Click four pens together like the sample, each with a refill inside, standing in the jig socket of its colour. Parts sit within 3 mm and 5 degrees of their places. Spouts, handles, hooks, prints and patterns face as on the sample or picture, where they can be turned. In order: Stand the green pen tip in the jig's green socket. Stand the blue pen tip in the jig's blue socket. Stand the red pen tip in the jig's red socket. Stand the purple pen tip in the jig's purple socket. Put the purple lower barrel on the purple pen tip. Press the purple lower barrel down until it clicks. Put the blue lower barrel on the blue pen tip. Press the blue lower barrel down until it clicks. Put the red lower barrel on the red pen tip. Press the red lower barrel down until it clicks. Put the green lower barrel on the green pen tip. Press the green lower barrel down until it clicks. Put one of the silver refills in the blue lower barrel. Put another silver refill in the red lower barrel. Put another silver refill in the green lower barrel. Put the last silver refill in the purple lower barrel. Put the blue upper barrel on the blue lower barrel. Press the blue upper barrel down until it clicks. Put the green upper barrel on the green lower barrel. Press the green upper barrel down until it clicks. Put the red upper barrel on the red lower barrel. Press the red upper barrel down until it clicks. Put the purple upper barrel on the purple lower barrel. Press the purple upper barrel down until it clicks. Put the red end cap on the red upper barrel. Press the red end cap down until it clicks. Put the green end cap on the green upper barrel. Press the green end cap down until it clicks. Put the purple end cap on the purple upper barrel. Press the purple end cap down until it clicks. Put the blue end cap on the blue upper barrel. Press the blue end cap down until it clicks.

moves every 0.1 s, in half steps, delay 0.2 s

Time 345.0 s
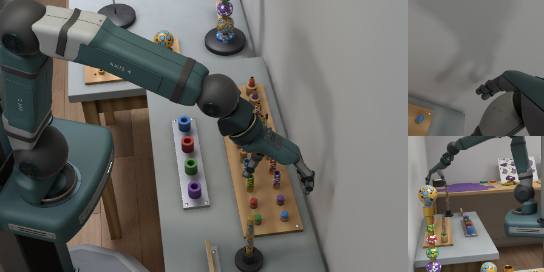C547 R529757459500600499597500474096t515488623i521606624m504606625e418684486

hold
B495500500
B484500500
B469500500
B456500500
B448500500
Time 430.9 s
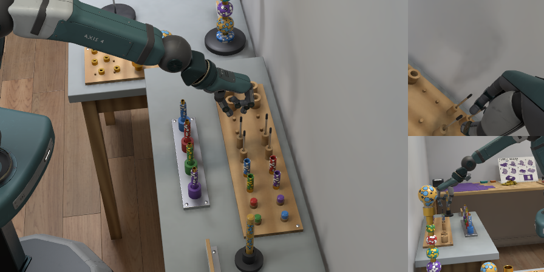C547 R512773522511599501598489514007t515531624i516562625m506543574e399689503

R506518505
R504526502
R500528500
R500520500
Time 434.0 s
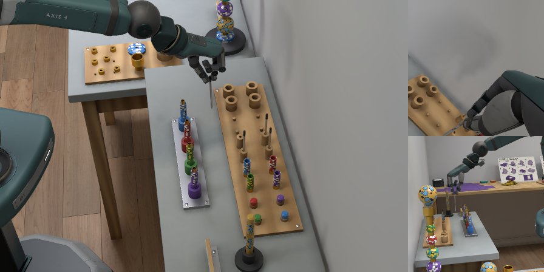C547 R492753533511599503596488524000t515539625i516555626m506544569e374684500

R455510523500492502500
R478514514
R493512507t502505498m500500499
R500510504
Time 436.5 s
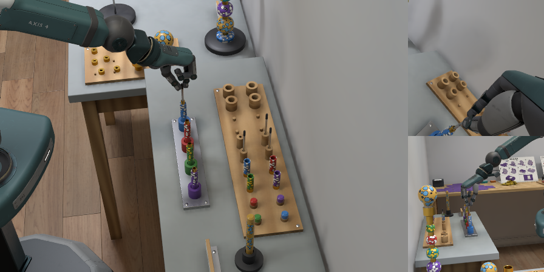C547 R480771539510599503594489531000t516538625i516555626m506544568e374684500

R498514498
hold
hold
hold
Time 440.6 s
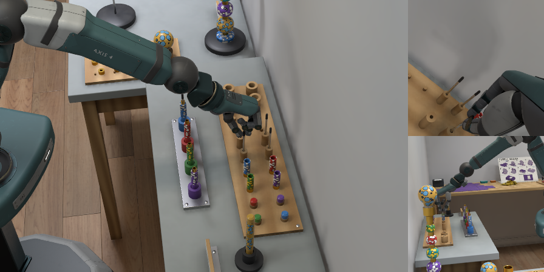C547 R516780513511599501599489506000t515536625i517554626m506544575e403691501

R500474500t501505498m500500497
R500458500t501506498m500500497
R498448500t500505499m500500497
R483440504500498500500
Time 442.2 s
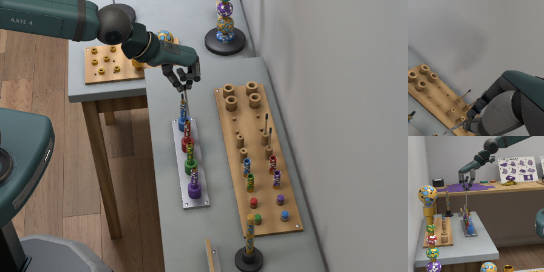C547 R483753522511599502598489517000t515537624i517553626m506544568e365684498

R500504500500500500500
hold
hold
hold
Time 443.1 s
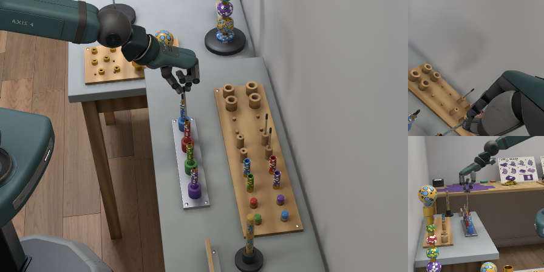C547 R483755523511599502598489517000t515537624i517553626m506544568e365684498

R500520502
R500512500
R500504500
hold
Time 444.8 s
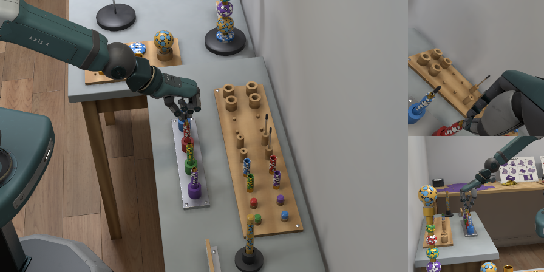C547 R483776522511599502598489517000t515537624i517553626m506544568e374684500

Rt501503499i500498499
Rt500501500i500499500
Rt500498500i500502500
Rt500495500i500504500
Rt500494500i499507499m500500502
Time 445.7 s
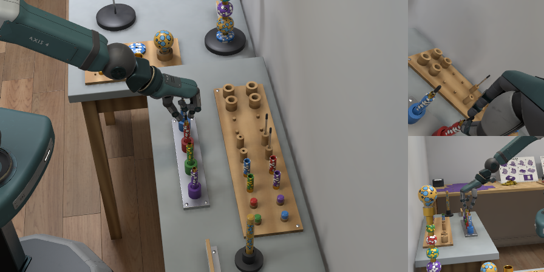C547 R483776522511599502598489517006t515530624i516560625m506544571e374684500

R500474500
R514462500
R536458502
R564466505500502500500
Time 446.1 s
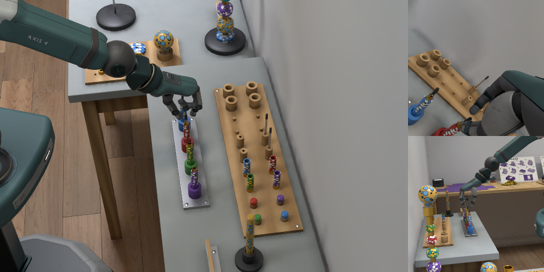C547 R483772522511599502598489517007t515532624i515562626m507544574e372684499

R586478506
R598492505500502500500
R602504506
R602512508500502498500
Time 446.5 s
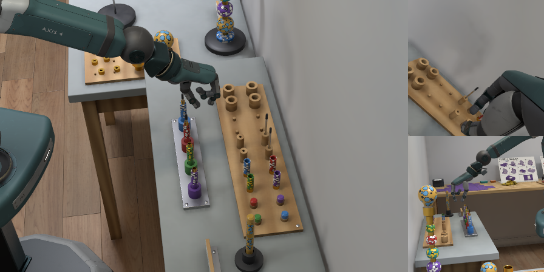C547 R498766523510599502598489516007t515532624i515563626m507544574e386685502

R602520508
R590532506
R572546504
R546548503
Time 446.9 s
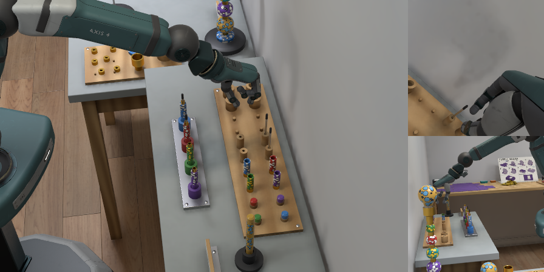C547 R520769525510599501598490515007t515532624i515563626m507544574e407693504

R520542502
R504528500
R498516500
hold
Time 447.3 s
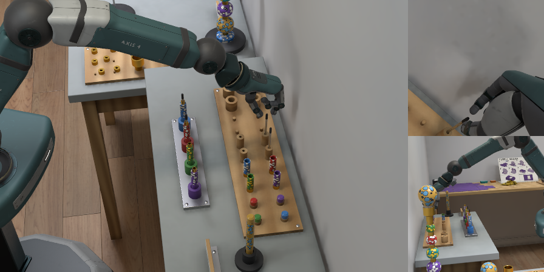C547 R529779526511599501598489515007t515531624i515563626m507544574e414697505

R500502500
hold
hold
hold
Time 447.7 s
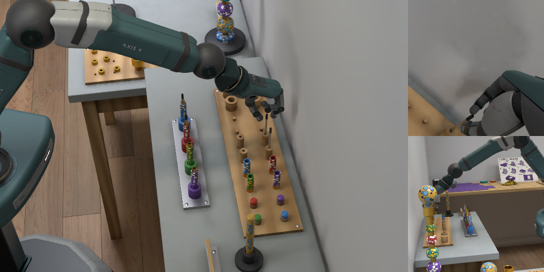C547 R529780526511599501598489515007t515531624i515563626m507544574e414697505

Rt500503499i500496499
Rt501504499i501494499m500500498
Rt500505500i501494500m500500501
hold
Ri501496501
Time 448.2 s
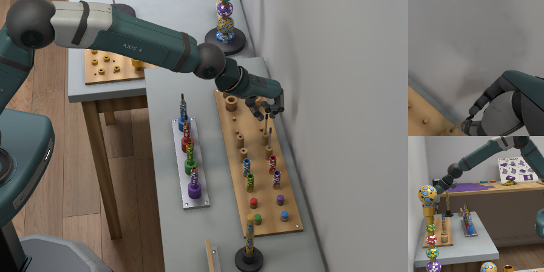C547 R529780526511599501598489515001t515535624i516558625m507544573e414697505

Rt500503500i501495500
Rt500504500i501494499
Rt500501500i500496499
Rt500504499i500494498m500500498
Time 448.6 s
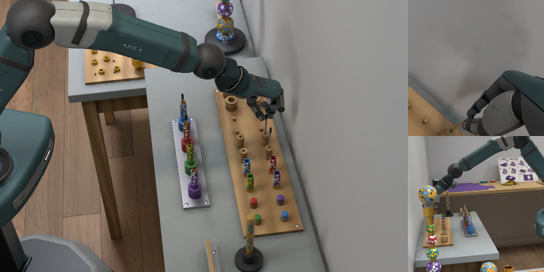C547 R529780526511599501598489515000t515537625i517554626m507544575e414697505

R500498500m500500497
R500488500t501506498i501494498m500500497
R500474500t501505499m500500497
R500458500
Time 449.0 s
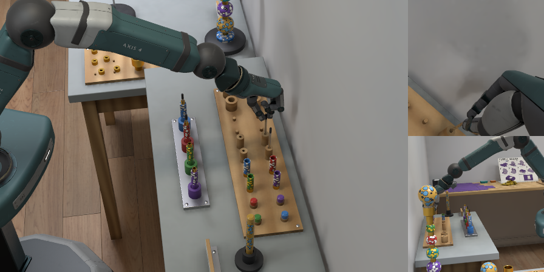C547 R529779526511599501598489515000t515537625i516553626m507544572e414697505

R498448498m500500497
R483442492500502500500
R464442482
R443446473500504500500
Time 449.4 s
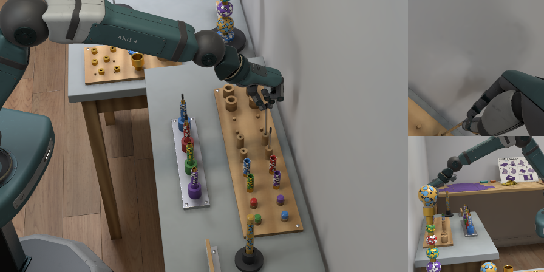C547 R527768525511599501598489514000t515537625i516553626m507544569e410694505

R431452468500506500500
R424460463500506502500
R422466461500506502500
R422470461500506502500
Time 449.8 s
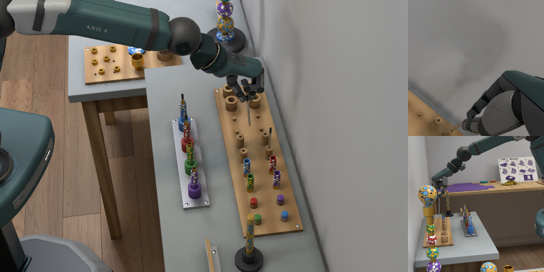C547 R513758518511599501599489511000t515537625i516553626m507544568e394687501

R420472461500506502500
R418480460500506502500
R422486461500508502500
R437500467500506500500
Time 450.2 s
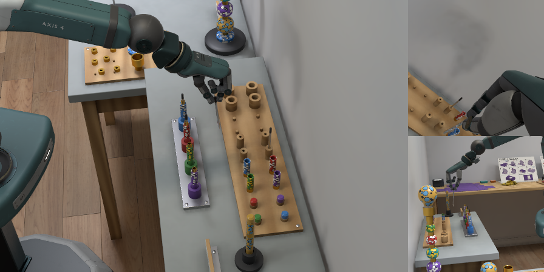C547 R495752510511599501599489506000t515537625i516553626m507544568e375684499

R454512477500504500500
R476516485500502502500
R493512493
R500508498
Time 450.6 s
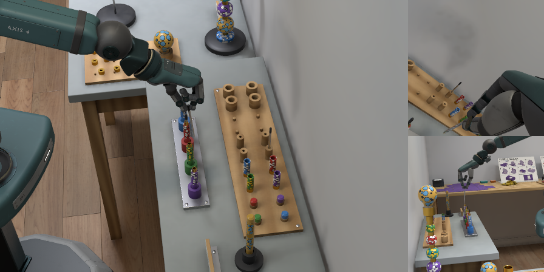C547 R485753505512599500599488502000t515537625i516553626m507544568e364684499

R502506500
hold
hold
hold
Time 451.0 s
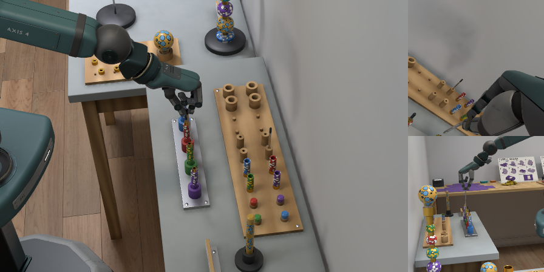C547 R485755505511599500599489502000t515537625i516553626m507544568e365684499

R496500500500500500500
R494502499
R492504497
R494506497
R496514500
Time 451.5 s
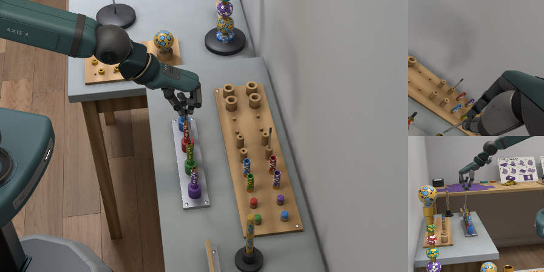C547 R484755505511599500599489502000t515537625i516553626m507544568e364684499

R498520500
R500514500
hold
hold
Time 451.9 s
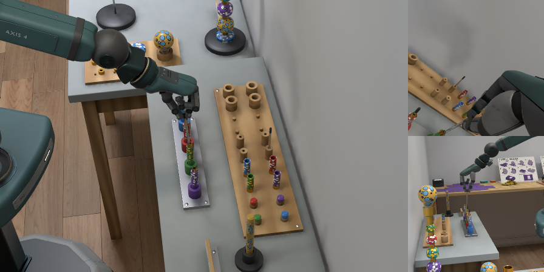C547 R483758505511599500599489502000t515537625i516553626m507544568e365684499

hold
R502512500
R502526500
R506540499
R510548499
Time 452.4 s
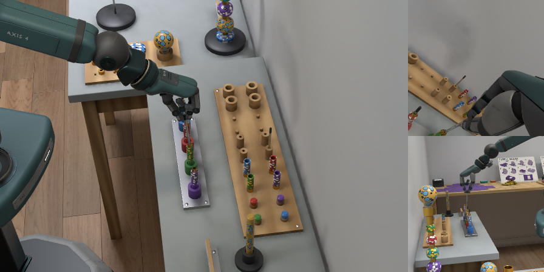C547 R484760505511599500599489502000t515537625i516553626m507544568e366684499

R508552499
R502550500
R500540500
R498528500
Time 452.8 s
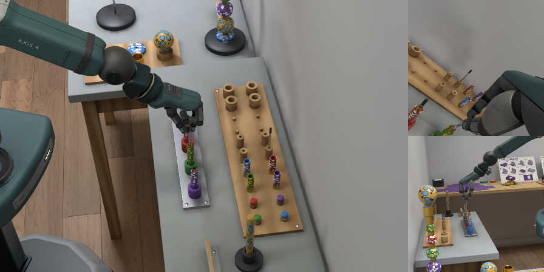C547 R485771505511599500599489502000t515537625i516553626m507544568e372684499

R500514500
hold
hold
hold
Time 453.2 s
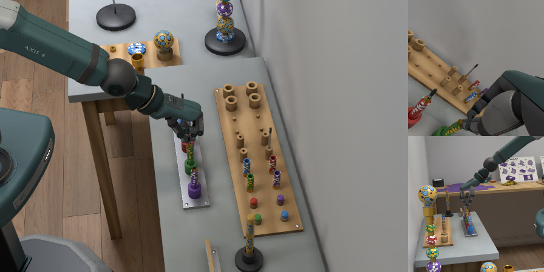C547 R485776505511599500599489502000t515537625i516553626m507544568e374684499

Rt500503499i500498499
Rt500501500i500499500
Rt500498500i500502500
Rt500495500i500504500
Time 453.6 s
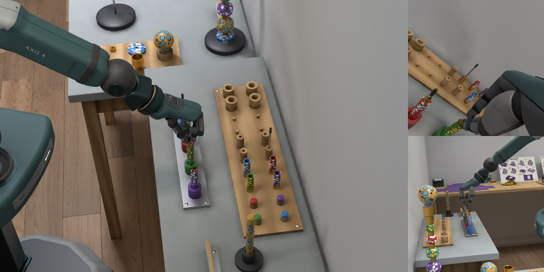C547 R485776505511599500599489502000t515537625i516554626m507544568e374684499

Rt500493500i499507499m500500502
Rt500496499m500500504
Rt500500499i499504500m500499503
Ri500501500m500500502
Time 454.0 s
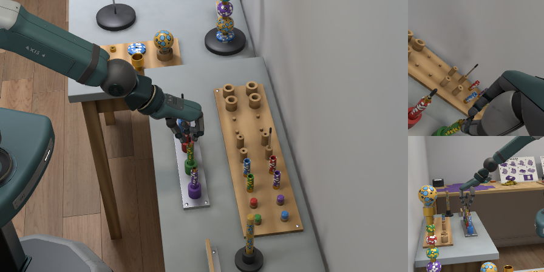C547 R485776505511599500599489502006t515531625i516559625m507544570e374684499

R500490500t500500501i500502500m500500502
R500474500t500499500
R512462501
R536458506
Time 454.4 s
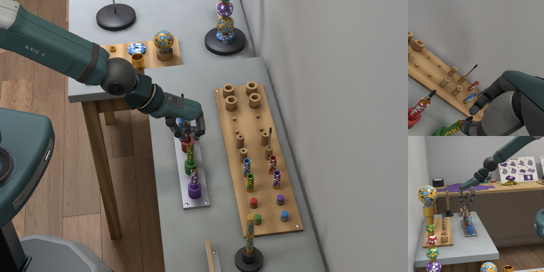C547 R485773505511599500599489502006t515531625i516562625m507543573e372684499

R563466513500498500500m500500501
R585480518500496500500
R596492521500496500500
R600502522500496500500
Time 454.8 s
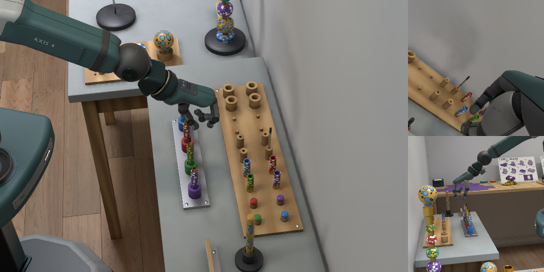C547 R498766507511599500599489504007t515531624i516562625m507543574e382685499

R600512522500496498500
R600520522
R588532520500498498500
R571544516500498498500
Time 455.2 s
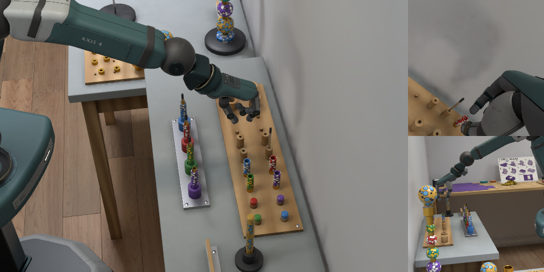C547 R520768512510599501599490506007t515531624i516562625m507543574e402691501

R545548509
R520544504
R504530500
R498516500
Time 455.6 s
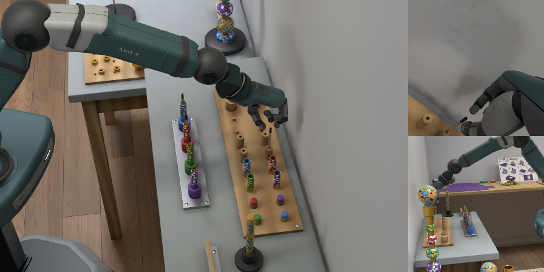C547 R530778514511599501599489507007t515531624i516562625m507543574e414697502

hold
hold
hold
R500500500t500502500i500498500
Rt500503499i500496499m500500497
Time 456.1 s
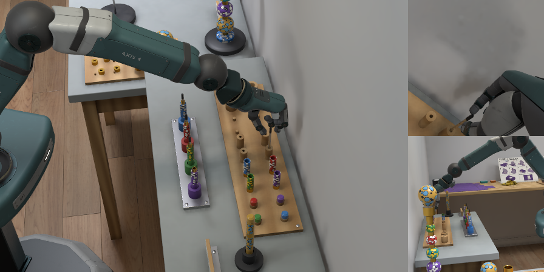C547 R530780514511599501599489507007t515531624i516562625m507543574e415697502

R502500502t500504500i500495500m499500500
hold
R500500500t500502501i500497501
Rt500503500i501495500
Rt500504500i501495500
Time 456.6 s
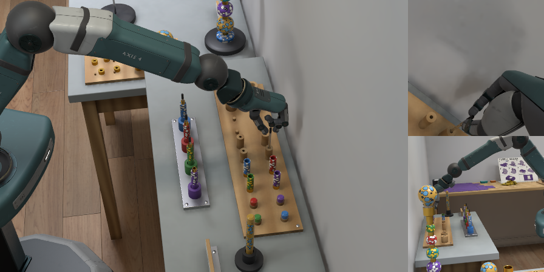C547 R531780515511599501599489507001t515535624i516558626m506543574e415697502

Rt500505500i501494499
Rt500501499i500498499
R500498500t500503498i500496498m501500498
R500488500m501500497
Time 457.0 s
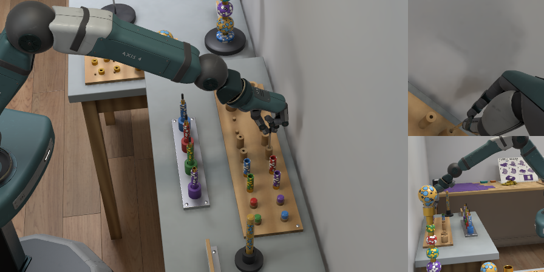C547 R530780515511599501599489507000t515537625i516554626m506543574e415697502

R500474500t501505499i501495499
R500458500m500500497
R496448498
R481442488
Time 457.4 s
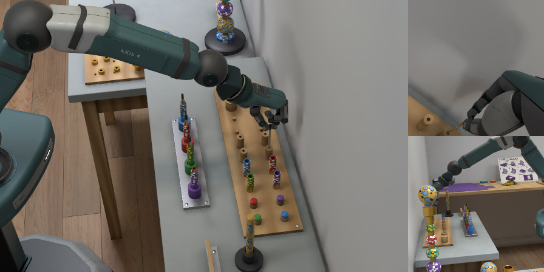C547 R531774515511599501599489507000t515537624i516554626m507544571e413696502

R464440478500504500500m500500498
R444444465500506500500
R431450456500508502500
R425456453500508502500
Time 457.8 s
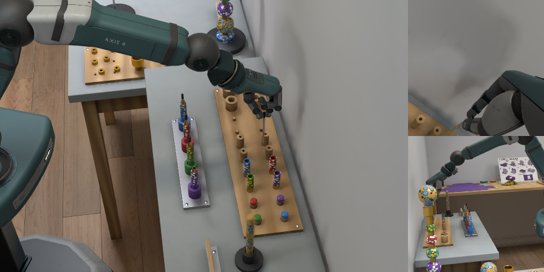C547 R523762510512599501599488505000t515537624i517553626m506544569e403691500

R423462451500508500500
R421468449500510500500
R420472447500512502500
R419478448500512502500
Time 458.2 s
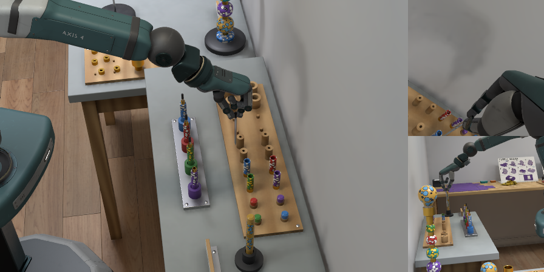C547 R506753500512599500599488498000t515537624i517553626m506544568e385685498

R421488449500512502500
R437504457500510502500
R455520469500508502500
R478522483
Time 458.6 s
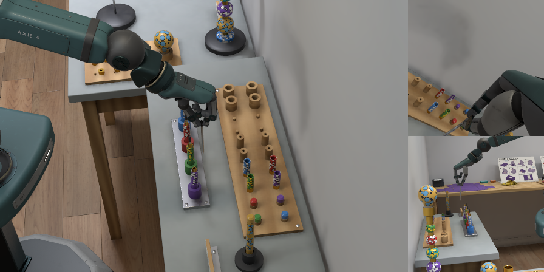C547 R490751490512599499599488489000t515537624i517553626m507544568e369684499

R493514493
R500508496
hold
R500502498
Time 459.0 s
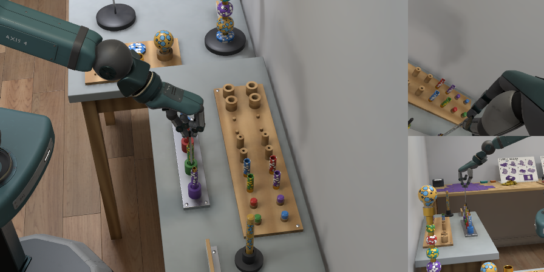C547 R487754488511599499599489487000t515537624i517553626m506544568e367684499

hold
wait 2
R504500498
R506502497
R506504497
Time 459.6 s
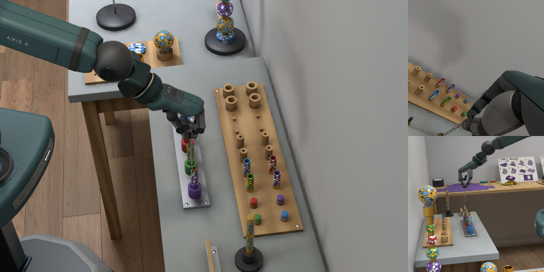C547 R487755487511599499599489487000t515537624i517553626m506544568e368684499

R504508498
R502516498500500500500
R502520500
R500512500
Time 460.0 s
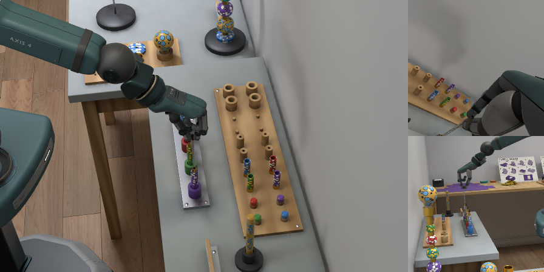C547 R488757487511599499599489487000t515537624i517553626m507544568e369684499

R500504500
hold
hold
R500512500
R498524500
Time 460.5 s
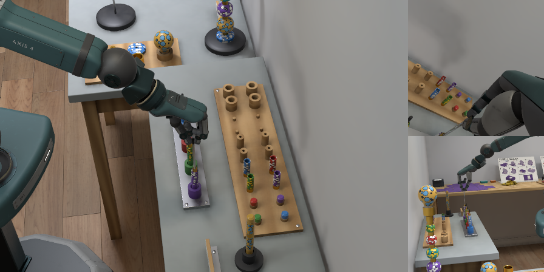C547 R488759487511599499599489487000t515537624i517553626m506544568e370684498

R496538502
R496548502
R496554502
R498550500
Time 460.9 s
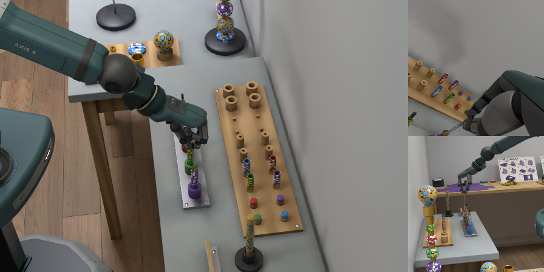C547 R488765487511599499599489487000t515537624i517553626m506544568e372684498

R500540500
R500528500
R500514500
hold
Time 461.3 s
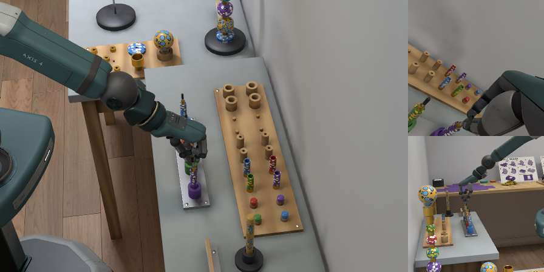C547 R488775487511599499599489487000t515537624i517553626m506544568e376684498

hold
Rt502505499
Rt502503499i500497499
Rt500501500i500499500
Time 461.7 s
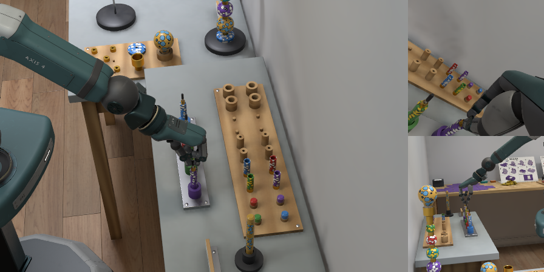C547 R488776487511599499599489487000t515537624i517553626m506544568e377684498

Rt499499500i500501500
Rt499497500i500503500
Rt500495500i500505500
hold
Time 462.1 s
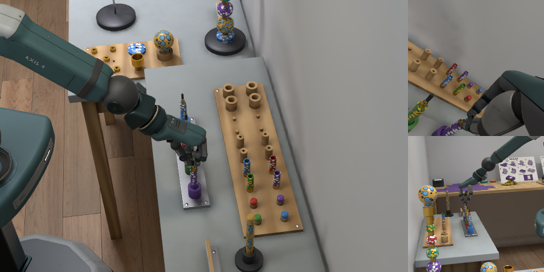C547 R488776487511599499599489487000t515535625i516555626m507544568e376684498

Rt500499500i499505500m500500502
hold
Rm500501503
Rm500500502
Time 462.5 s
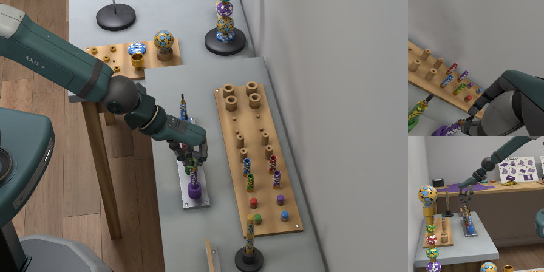C547 R488776487511599499599489487005t515532625i516560626m507544570e377684498

R500496500t500496500i499504500m500500502
R502486500501500506500m500500502
R502474500501500512500m500500502
R502468498500500514500
R502470498501500512500
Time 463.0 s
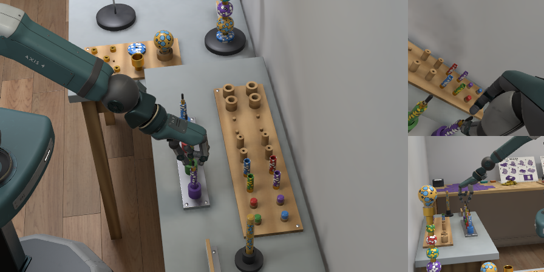C547 R488774487508600499599492487009t515530625i515564626m507544573e376684498

R502482500501500508500
hold
hold
hold
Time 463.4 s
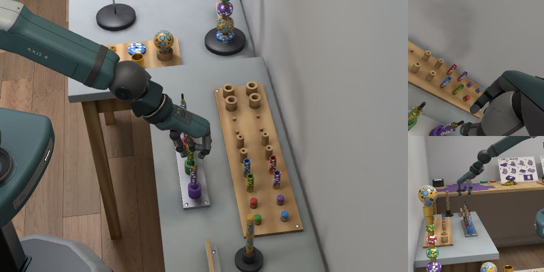C547 R488769487500600500599500487010t515529625i515564626m507544574e377684498

Rt500496501i500506501m499500505
Rt500484502i500520502m499503521
Rt500470501i505532501m498524543
Rt500465498i505532498m499549545
Rt501473496i506523496m500554528
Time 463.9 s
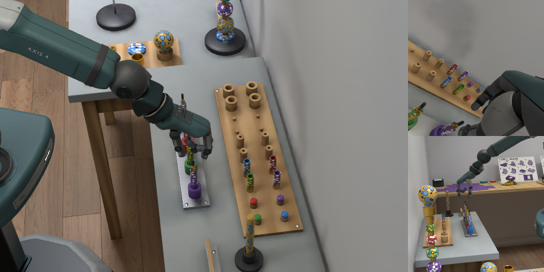C547 R488769487500600500599500487036t515514627i515583628m505547597e377684498

Ri506511497m502541509
Rm502521500
hold
Rt500502501i501499501m501499500
